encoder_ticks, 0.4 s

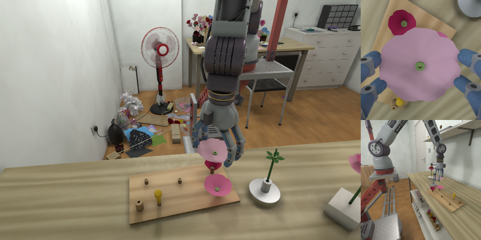R joints 25 41 112 0 27 -62, 659 -222 963, 1 0 -100, 81 59 1, 90, tips 18 -54 147, 18 52 147, -18 51 147, -18 -53 147. Torso joints 553. Base. Camera 1062 -362 1327, -84 9 -54, 12 99 -1
2337,2511,3319,2052,2358,1343,90,18,-54,147,18,52,147,-18,51,147,-18,-53,147,553,0,0,2048

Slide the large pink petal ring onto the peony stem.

2240,2429,3333,2056,2428,1438,76,18,-53,147,18,49,146,-18,48,146,-18,-48,147,553,0,0,2048
